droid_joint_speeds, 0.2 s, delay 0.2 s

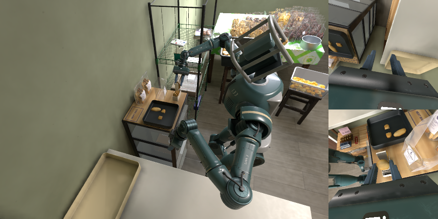R joints 100 67 -111 97 -42 55 -73, 471 -228 999, 9 72 -68, 99 -12 0, 33. L joints 112 82 -101 134 -98 79 -132, 393 304 1048, 41 -4 -91, 9 100 0, 42. Torso joints 410. Base. Camera 237 780 1874, 23 -63 -74, -96 -26 -8

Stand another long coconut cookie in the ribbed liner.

[-0.18, -0.07, 0.00, -0.07, 0.02, -0.11, -0.13, 0.72, 0.00, -0.02, 0.00, -0.01, 0.00, 0.00, 0.01, 0.62, 0.000, 0.000, 0.000, 0.00]
